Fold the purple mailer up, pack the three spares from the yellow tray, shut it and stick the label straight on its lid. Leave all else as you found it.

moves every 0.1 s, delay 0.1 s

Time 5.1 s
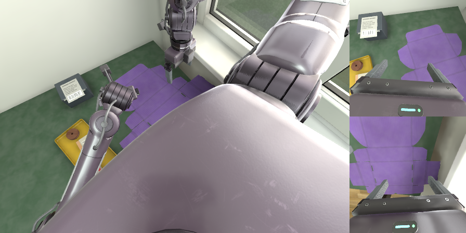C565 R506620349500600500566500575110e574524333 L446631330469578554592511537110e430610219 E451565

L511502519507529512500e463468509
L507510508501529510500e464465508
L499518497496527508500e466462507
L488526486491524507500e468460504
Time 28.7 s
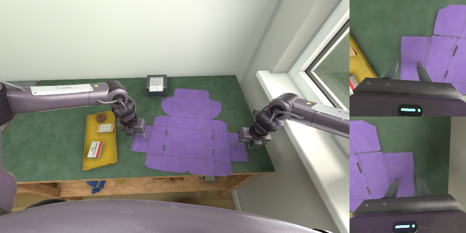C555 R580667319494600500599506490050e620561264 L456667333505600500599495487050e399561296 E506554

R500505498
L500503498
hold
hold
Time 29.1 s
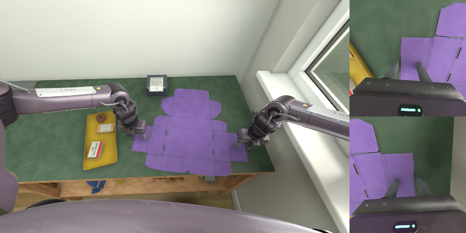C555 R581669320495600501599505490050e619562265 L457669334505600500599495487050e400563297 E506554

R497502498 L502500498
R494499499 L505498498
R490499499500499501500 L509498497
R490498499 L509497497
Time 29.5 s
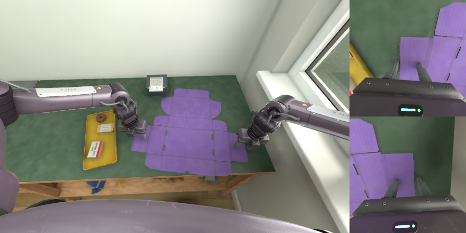C555 R580669319495600500599505490050e619562265 L457669333505600500599495487050e400563297 E506554

R492496499 L506495498
R493493500 L506492499
R492487500501500503500 L507487499500501496500
R490481500501500505500 L509481498500501494500
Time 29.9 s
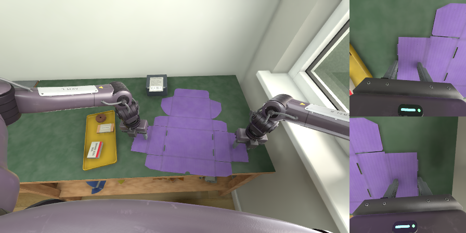C555 R578668319496600500599504490052e619562265 L459667332504600500599496487052e401562297 E506554

R485473501501499507500 L514474497500500494500e495489498
R481469502501499507500e502489499 L519470497499500494500e499487501
R476472502501499507500 L524472497499501493500
R473479503501499506500 L525479497499501493500
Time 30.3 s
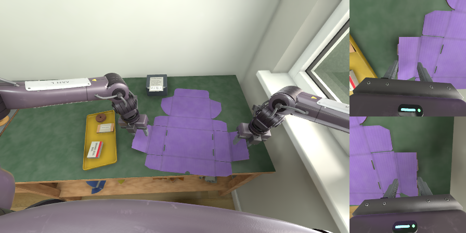C555 R575657319490599501599510490051e621558263 L462657332510600499599490488051e399557296 E506554

R475486502500500505500 L523486497499500495500
R477491501500500505500 L522491496500500496500
R486495500 L514495497500500497500
hold
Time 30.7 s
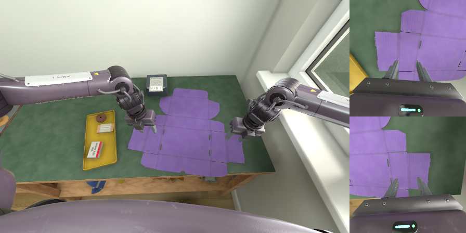C555 R563651320482598502598518491050e620557265 L473650331518598498598482487050e400557297 E506554

R499499499
L500500499
hold
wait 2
R501500499 L500500499
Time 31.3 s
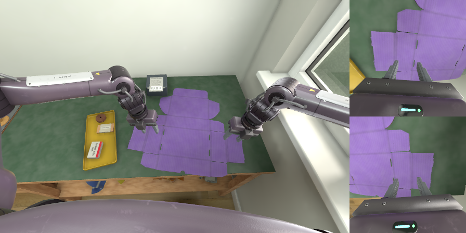C555 R562651321481598502598519491050e619557265 L475650331519598498597481487050e401557298 E506554

hold
R500499499
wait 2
R499491500500502498482 L486491506500502502482
R499485504500503496500 L475485515501503504500
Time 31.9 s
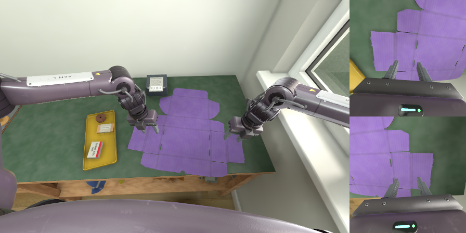C555 R563651321481598502598519491050e619557265 L475650331519598498597481487050e401557298 E506554

R499492522500501495500 L484491530501502504500
R501503541500500495500e472498535 L501503543501502505500e533496523
R503512550499499495500e465500539 L510512550501501506500e547500527
R503519547499499496500e463506536 L511518546501501505500e548507523
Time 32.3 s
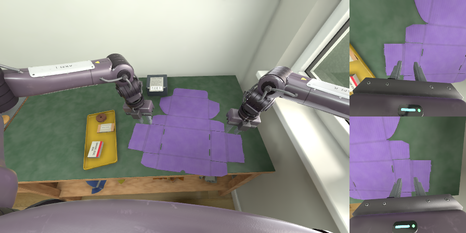C555 R563648331488599502599512488032e614556274 L470648344513599499598487483032e407554302 E506554

R501531530500499497500e469515525 L508531529e539516516
R498540512e476521516 L505541512501500501500
R498535502e483519510 L501535502
R499523499 L500523499
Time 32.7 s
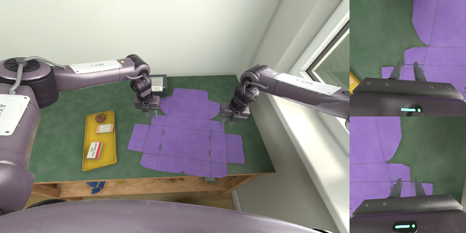C555 R563661344492600500599508490032e600561284 L473661357508600498598492482032e422560307 E506554

R500514499 L499515498
R500510498 L500510498
R500505499 L500505499
hold
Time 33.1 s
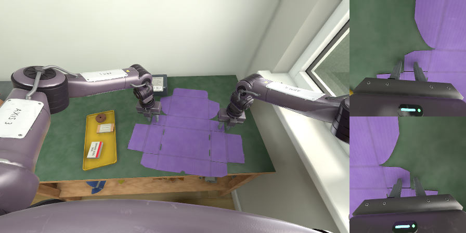C555 R563669345492600501599508490032e598565285 L473669358508600499598492482032e425564308 E506554

hold
R497501499 L502499499
R494499499 L505498498
R490499500 L508498498
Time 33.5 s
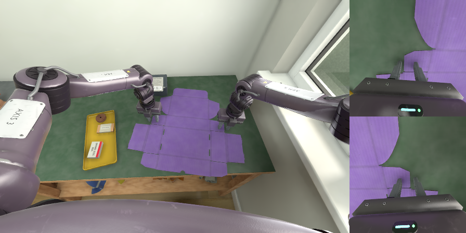C555 R563669346493600501599507490032e598565286 L474669358507600499598493482032e426564309 E506554

R489499500 L508498497
R492497499 L505496497
R493493499 L506493497
R492487500501499504500 L507487498500501496500
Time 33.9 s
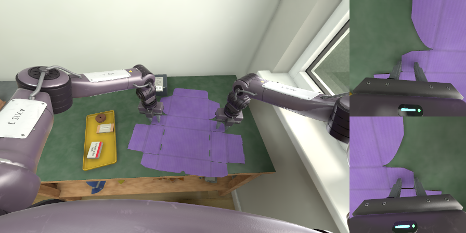C555 R561669345493600500599507489034e597565286 L475668357507600499598493483034e426564308 E506554

R490481500501499506500 L509481497499501494500
R485474500501499508500 L515474496499501492500
R479469501501499510500 L521470496499501491500
R473471502501500510500 L526472495499500491500
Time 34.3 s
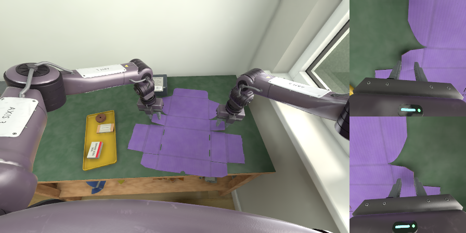C555 R558661346487599501599513489032e600562285 L478661357512599499598487483032e423561308 E506554

R470476503501500509500e498494503 L530477495499500490500e503494501
R465485503502500509500e493500506 L535485494499500490500
R462495504501500509500e488506507 L537494494498500491500
R464506503501500509500e486513508 L535506494498500491500
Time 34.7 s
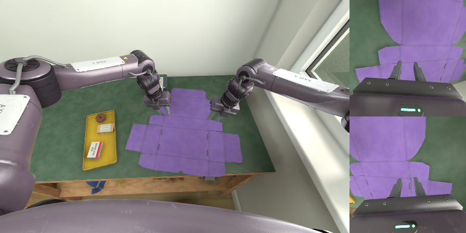C555 R545651348474596504596527490032e600560285 L492651355526596497595474483032e422559308 E506554

R469514503501500508500e486516506 L530515495499500492500
R478521502501500507500e488517504 L523521496500500493500
R484523501502500506500e489517504 L515524496500500494500
R491522499 L508522497
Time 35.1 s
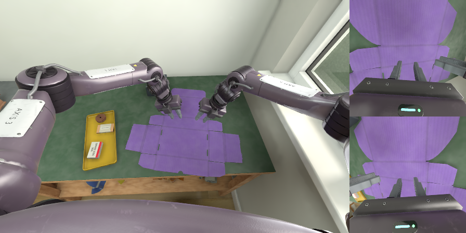C555 R531657350462592504592538491032e595566287 L505657353538593495591462484032e428565308 E506554

R495518498 L504518498
R499510499 L501510498
R500503499500500500500
L499499499
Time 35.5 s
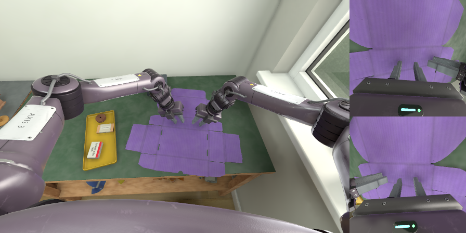C555 R529665350460591506591541491032e593571287 L508665353540592495590460484032e430570308 E506554

hold
hold
hold
R520494497499500494500 L477494502501500506500
R539489494498500488500 L454490504502500512500
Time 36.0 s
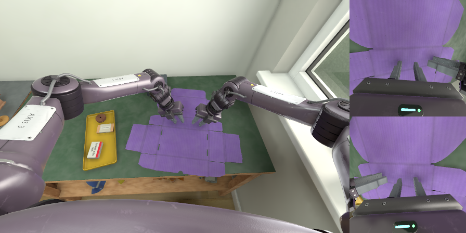C555 R529665350460591505591541491032e593571287 L508665353540592495590460484032e430570308 E506554

R547492493499500485500 L444493505502500514500
R547499492498500485500e503487501 L443499504501499515500e492486500
R548502492498500485500e501488502 L443501505502499515500e493487501
R545503494498499486500e499492502 L447503505502500514500
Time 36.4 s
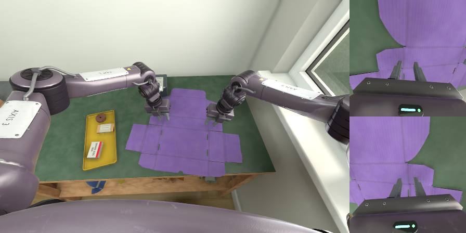C555 R548663347479598503597521490032e597565286 L485663356521598498596479483032e424564308 E506554

R528509495499499491500 L467508502501500509500
R509513498500500497500 L489513500
R501513498 L499514498
R499509499 L501509499
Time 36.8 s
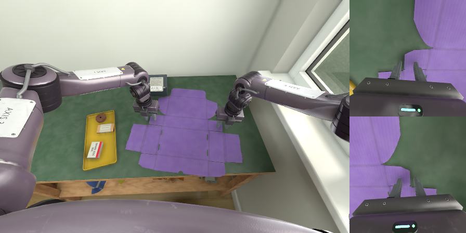C555 R561667346492600501599508491032e598564286 L470667357508600500598492483032e422563307 E506554

R499504499 L501504499
hold
hold
R496501499 L503500498
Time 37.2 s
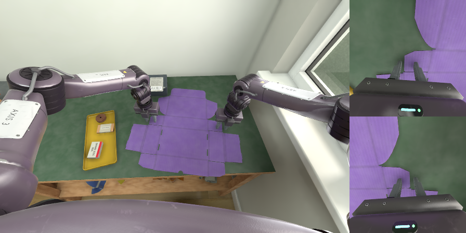C555 R561669346492600501599508490032e597565287 L471669358507600500598493483032e423564308 E506554

R493501499 L506499498
R489501500 L509499498
R489501500 L508499498
R491501499 L507499498
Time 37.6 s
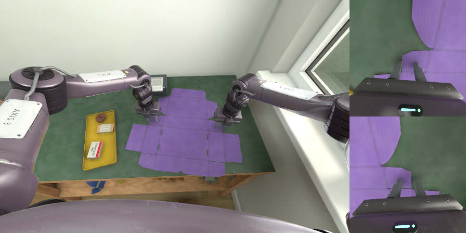C555 R559669346493600501599507490031e595565287 L472669357507600500598493483033e424564308 E506554

hold
hold
R491500499500499503500 L507499498500501498500
R489499500 L509498497500501497500
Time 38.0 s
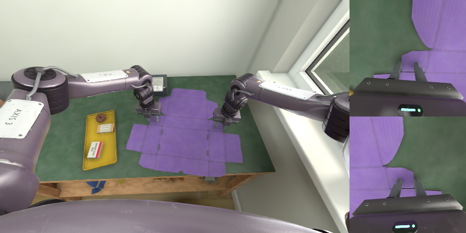C555 R558669346494600501599507490033e595566287 L473669357506600500598494484034e425564308 E506554

R489497500 L510496497
R489493500501499503507 L510492498500501497500
R488486500501499506500 L511485498499501495500
R487481500501499508500 L512481497499501493500
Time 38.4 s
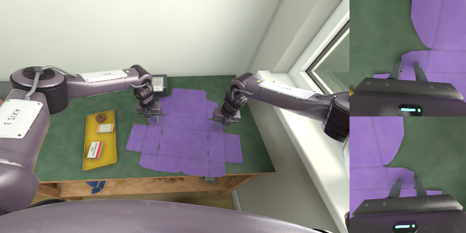C555 R558668346494600501599507489035e595565287 L473668357507600500598493484036e424564308 E506554

R487486499 L512487496500501493506
L510495497
hold
hold
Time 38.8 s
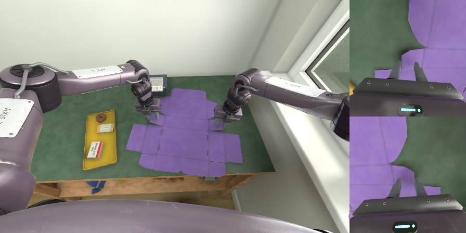C555 R557663347489599501599511489035e598564286 L474663357511599499598489484035e421562308 E506554

hold
hold
R484489500501499506500 L516489497499502495500
R478478501501499509500e503492499 L524478495499502492500
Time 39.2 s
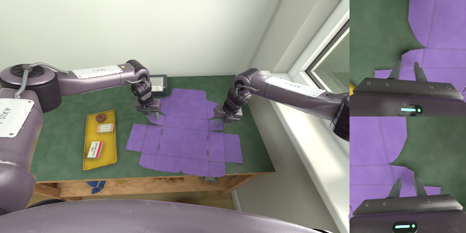C555 R557663346489599501599511489035e598564286 L474663357511599499598489485035e421562308 E506554

R469474502502498511500 L533475494499501490500
R462479503502498511500 L538481493499501488500
R458490503501499512500 L542491493498502488500
R458501503500499512500 L540502493498501489510e511508504
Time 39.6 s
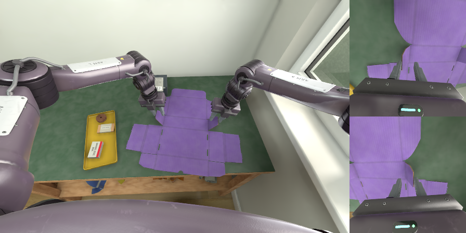C555 R548652349479598504597521490033e599560287 L484652357521598499596479484032e420559309 E506554

R462513503500499510500 L536512494498500490500
R469521502501500509500 L530520495498500491500
R475523502501501508500 L522525496499500492500
R482521500501500506500e490513501 L517522496500500494490
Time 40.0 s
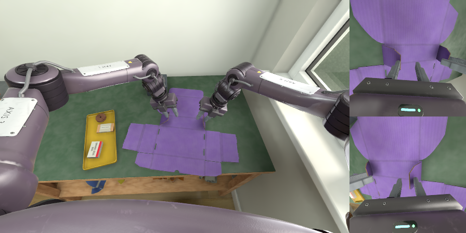C555 R532655350465594504593535491032e595565288 L500654354535594495592465484042e425563308 E506554

R489520498501500504500e490510502 L509520495500500497500
R495517498 L505517496
R498510498 L502510498
hold
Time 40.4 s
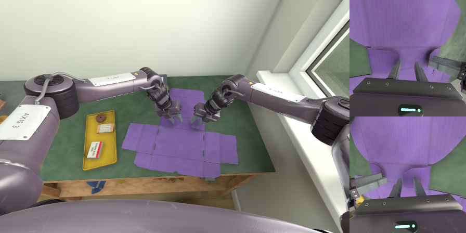C555 R527664350459591505591541491032e592571288 L505664353540592495590460484032e428569308 E506554

hold
hold
hold
R501492498500500497518 L492495500501500502518
R502483497500501495500 L484486501501501504500
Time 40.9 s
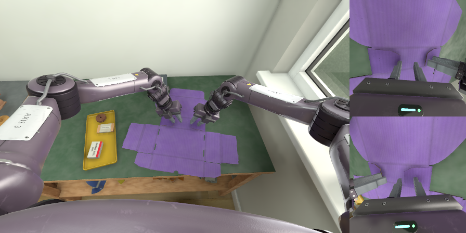C555 R527665350460592505591540491032e592571288 L505664353539592495590460484032e429570308 E506554

R502478498500502494500 L479479502501501505500
R504478496499502494500 L478477500501502506500
R517480494498501491500 L472480501501501509500
R531485494498500488500 L467485503501500512500e500480502
